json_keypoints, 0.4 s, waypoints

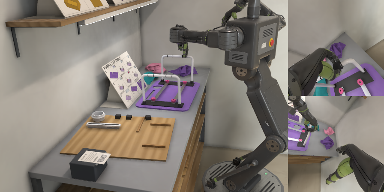R 350 -345 411, -1 0 -100, 100 -1 -1, 96, tips 15 -12 123, 21 106 124, 4 106 125, -13 107 122, -28 104 102. L 569 -118 219, 1 -1 -100, -47 88 -2, 19, tips 16 -30 123, 25 -64 125, 6 -64 124, -10 -43 56, -22 -42 51. Base. Camera -748 1549 742, 68 -64 -36, -70 -71 -5
{"right": {"points": [350.2, -344.7, 531.1, 291.6, -344.4, 411.4, 407.6, -345.1, 410.8], "thumb": [15.0, -12.1, 123.1], "index": [21.1, 105.7, 124.2], "middle": [4.0, 106.3, 125.3], "ring": [-12.5, 106.7, 121.6], "little": [-28.1, 104.4, 102.2]}, "left": {"points": [567.4, -116.3, 338.9, 559.7, -100.4, 218.6, 578.2, -135.0, 219.2], "thumb": [15.9, -29.9, 123.4], "index": [25.0, -63.9, 124.8], "middle": [6.4, -64.3, 123.7], "ring": [-10.0, -42.9, 55.7], "little": [-22.0, -42.0, 50.8]}, "base": [0.0, 0.0, 0.000]}

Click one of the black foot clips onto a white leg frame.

{"right": {"points": [354.4, -345.9, 529.6, 295.8, -345.6, 409.9, 411.8, -346.3, 409.3], "thumb": [14.9, -12.0, 123.1], "index": [21.1, 105.6, 124.3], "ring": [-12.6, 106.7, 121.6]}, "left": {"points": [571.0, -117.6, 337.2, 566.4, -108.0, 217.1, 578.1, -129.7, 217.4], "thumb": [20.2, -67.5, 105.6], "index": [20.8, -44.3, 117.2], "middle": [5.4, -46.9, 116.4], "ring": [-10.1, -43.1, 55.6], "little": [-21.0, -40.6, 51.3]}, "base": [0.3, -0.2, 0.000]}
